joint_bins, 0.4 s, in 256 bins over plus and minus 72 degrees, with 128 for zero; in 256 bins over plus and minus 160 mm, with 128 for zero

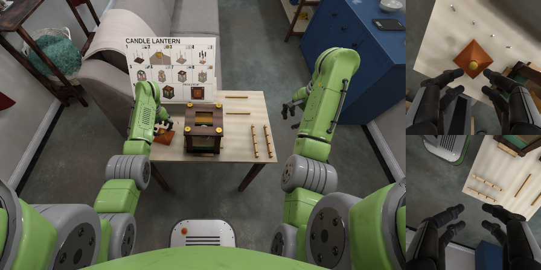R joints 20 -6 79 46 105 165 59, 493 -351 1084, 0 0 -100, 90 43 0, 32, tips 18 -24 147, 18 24 146, -18 24 146, -18 -24 146. L joints 0 5 52 37 142 115 -100, 563 197 910, 0 -1 -100, 48 -88 1, 34, tips 19 25 147, 18 -25 147, -18 -25 147, -18 25 146. Torso joints 819. Base. Camera 100 -2 1649, 50 0 -87, 0 -100 0

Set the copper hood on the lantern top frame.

128 128 128 128 128 128 128 64 128 128 128 128 128 128 128 128 128 128 128 128 128 127 128 128 128 128 129 69 128 128 128 128 128 128 128 128 128 128 128 128 128 128 128 128
